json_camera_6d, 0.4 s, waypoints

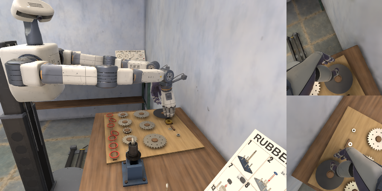R 163 64 1025, 8 41 91, 18 89 -42, 29, tips 23 57 117, 21 99 126, 4 103 125, -12 104 122, -28 102 103. L 136 23 1131, 39 88 -29, 17 -37 -91, 35, tips 23 -51 121, 21 -99 126, 4 -103 125, -12 -104 122, -28 -102 103. Base. Camera 526, 0 -93 -36
{"right": {"position": [0.163, 0.064, 1.025], "rotation": [0.981, -0.192, 0.002, 0.175, 0.889, -0.422], "gripper": 0.029, "thumb": [0.023, 0.057, 0.117], "index": [0.021, 0.099, 0.126], "middle": [0.004, 0.103, 0.125], "ring": [-0.012, 0.104, 0.122], "little": [-0.028, 0.102, 0.103]}, "left": {"position": [0.136, 0.023, 1.131], "rotation": [0.906, -0.306, 0.292, 0.168, -0.373, -0.913], "gripper": 0.035, "thumb": [0.023, -0.051, 0.121], "index": [0.021, -0.099, 0.126], "middle": [0.004, -0.103, 0.125], "ring": [-0.012, -0.104, 0.122], "little": [-0.028, -0.102, 0.103]}, "base": [0.000, 0.000, 0.000]}

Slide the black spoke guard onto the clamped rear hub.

{"right": {"position": [0.163, 0.065, 1.029], "rotation": [0.982, -0.191, -0.002, 0.172, 0.890, -0.423], "gripper": 0.030, "thumb": [0.023, 0.057, 0.117], "index": [0.021, 0.103, 0.125], "middle": [0.004, 0.103, 0.125], "ring": [-0.013, 0.104, 0.122], "little": [-0.028, 0.102, 0.103]}, "left": {"position": [0.136, 0.027, 1.128], "rotation": [0.905, -0.303, 0.297, 0.174, -0.372, -0.912], "gripper": 0.029, "thumb": [0.023, -0.056, 0.117], "index": [0.021, -0.103, 0.125], "middle": [0.004, -0.103, 0.125], "ring": [-0.013, -0.104, 0.122], "little": [-0.028, -0.102, 0.103]}, "base": [0.000, 0.000, 0.000]}
